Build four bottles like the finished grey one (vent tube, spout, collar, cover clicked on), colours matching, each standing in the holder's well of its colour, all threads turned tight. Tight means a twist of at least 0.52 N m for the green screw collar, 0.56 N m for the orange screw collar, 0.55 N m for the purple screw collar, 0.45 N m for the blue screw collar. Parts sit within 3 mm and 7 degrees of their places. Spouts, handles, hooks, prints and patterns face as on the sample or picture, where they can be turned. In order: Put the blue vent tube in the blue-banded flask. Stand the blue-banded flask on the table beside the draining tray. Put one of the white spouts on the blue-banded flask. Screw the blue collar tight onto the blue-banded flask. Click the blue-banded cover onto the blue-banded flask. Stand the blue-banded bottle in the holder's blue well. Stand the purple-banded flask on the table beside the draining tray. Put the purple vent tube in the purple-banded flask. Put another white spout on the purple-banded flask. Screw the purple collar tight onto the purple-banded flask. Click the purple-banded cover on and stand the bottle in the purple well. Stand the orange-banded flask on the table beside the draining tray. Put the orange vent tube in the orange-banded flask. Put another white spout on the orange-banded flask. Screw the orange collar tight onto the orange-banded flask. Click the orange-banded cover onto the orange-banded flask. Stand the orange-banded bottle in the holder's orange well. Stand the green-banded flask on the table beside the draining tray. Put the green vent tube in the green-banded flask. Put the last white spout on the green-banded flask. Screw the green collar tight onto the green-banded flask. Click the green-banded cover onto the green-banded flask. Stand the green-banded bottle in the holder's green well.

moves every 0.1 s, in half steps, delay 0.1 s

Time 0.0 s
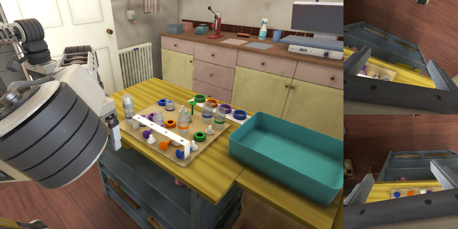C532 R452588362500600500415500553110e471530292 L400581409500600500415500553110e337537443

hold
B501500497
B505500490
B510500480
B515500470
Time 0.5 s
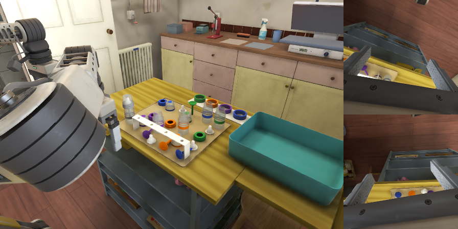C532 R452588361500600500416500554110e471530291 L401580409500600500416500554110e338537444

B520499460
R502500499 L502500499 B524499451
B528498442
B531498436
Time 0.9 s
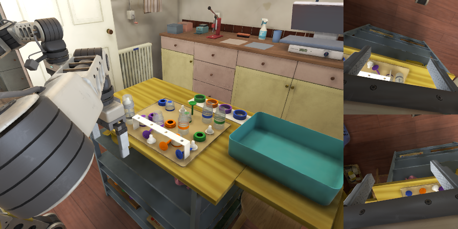C532 R461588355500600500424500565110e470530285 L416581410500600500424500565110e355537452

R499500498 B534498430
B537498425
B539497422
R502502499 L502500499 B539497420
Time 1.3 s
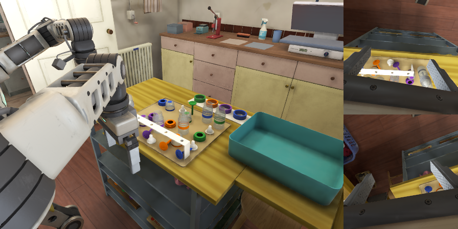C532 R471588344500600500439500580110e465531274 L439580407500600500439500579110e388537460

B539497419
B539497419
B539497421
B537497424
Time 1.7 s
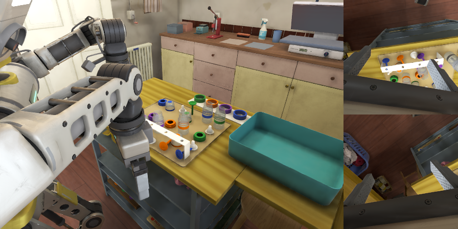C532 R479588331500600500458500591110e458531262 L461580399500600500457500590110e427537462

B535498428
B532498434
B529498441
B525499449
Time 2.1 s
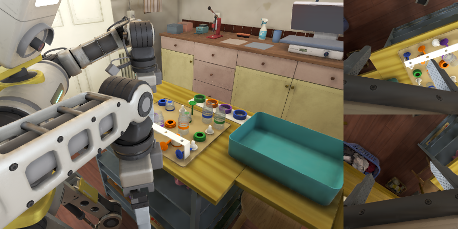C532 R485588316500600500478500598110e448531253 L482580386500600500478500598110e462537455

R500500500 B521499457
B516500466
L499500503 B511500476
B506500486
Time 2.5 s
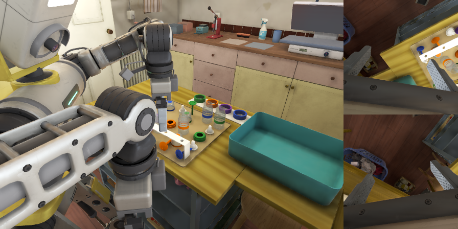C532 R486589306500600500492500600110e442531249 L494581376500600500492500600110e482537447

R499498503
hold
hold
hold
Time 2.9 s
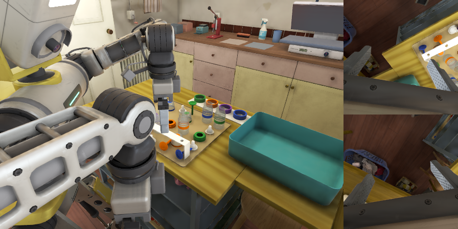C532 R486588305500600500494500600110e441530249 L494580375500600500494500600110e486537446

hold
L503512510501496497497
L506526522500492496490
L509550532500486493500
L513570539502478487491
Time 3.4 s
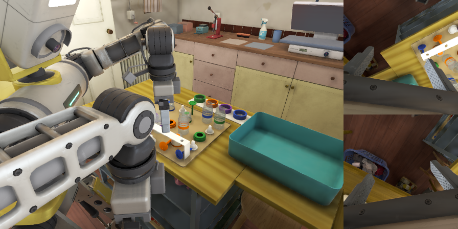C532 R486588305500600500494500600110e441530249 L495582376502600500492500600100e485538448

L513580543504474484500
L513582543503472482491
L512580541506470483500
L512578541506470483491
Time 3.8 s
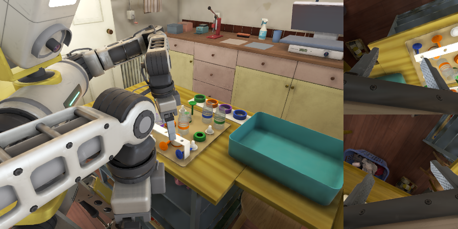C532 R486588305500600500494500600110e441530249 L498599386513599503473500596082e484544456

L514576540506470483500
L512578541509470483491
L511580542510470485500e504528500
L511582542510470485495
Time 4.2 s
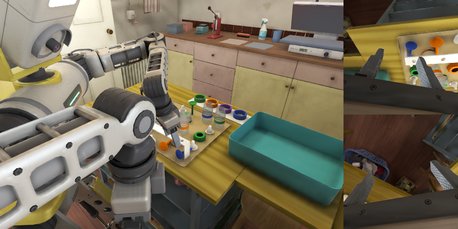C532 R486588305500600500494500600110e441530249 L501616395523596513452500588064e484551459

L511574540509476488500
L508564534508482491500
L506548527505488493500
L503532517502492496500
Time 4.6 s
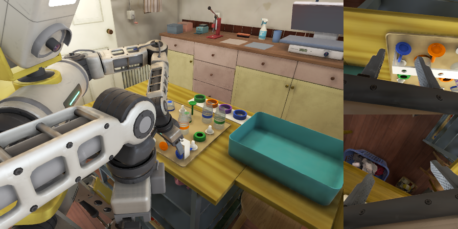C532 R486588305500600500494500600110e441530249 L503632403528593524437500577059e485558458

L502514508
L501504502500498500497
L500500500500500500497
hold
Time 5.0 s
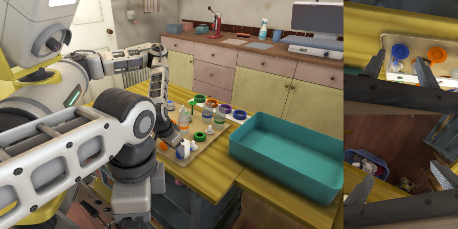C532 R486588305500600500494500600110e441530249 L503637405529592526434500575056e485561459

hold
hold
L504510502500502500500
L508522507500504500500
L510534510
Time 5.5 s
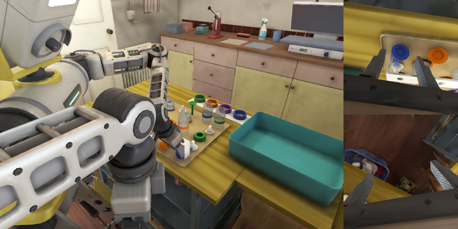C532 R486588305500600500494500600110e441530249 L504638406529592526435500576056e485561459

L510536510
L509530508
L506520506
hold
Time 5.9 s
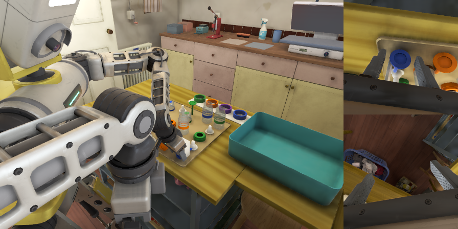C532 R486588305500600500494500600110e441530249 L506645408529592525435500576056e485565459

hold
hold
L502500499500500500480
hold
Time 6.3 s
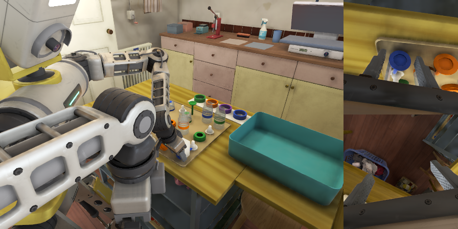C532 R486588305500600500494500600110e441530249 L506645408530592525435500576054e484565460

hold
hold
L498500501500500500496
hold
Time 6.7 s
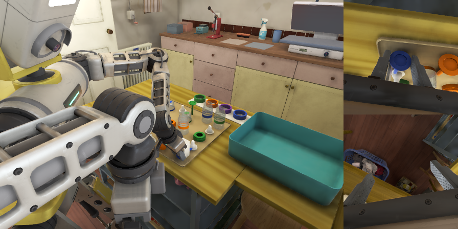C532 R486588305500600500494500600110e441530249 L506645408530592525435500576039e484565459

hold
L494488494
L484478484
L466468462
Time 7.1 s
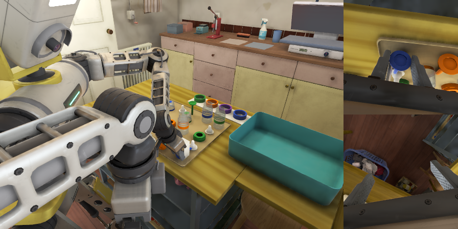C532 R486588305500600500494500600110e441530249 L505644407529592525435500576039e485565459

L451468443
L449466439
L455460450498498501500
L468440468492492507500
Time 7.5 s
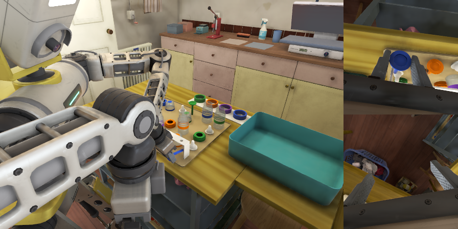C532 R486588305500600500494500600110e441530249 L496637396530592525435500576039e488564451

L481420488487484514500
L495412507483478519500
L507416524480478521500
L517428538479476519500
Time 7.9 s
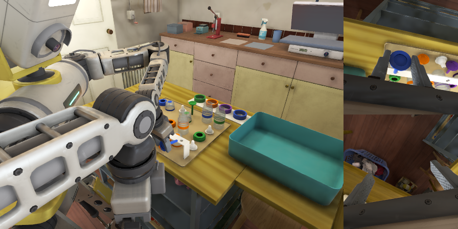C532 R486588305500600500494500600110e441530249 L492622394519596520428500569039e487557454

L526442550478474517500
L530456556475474517500
L534466559475476517500
L535476561474476515500
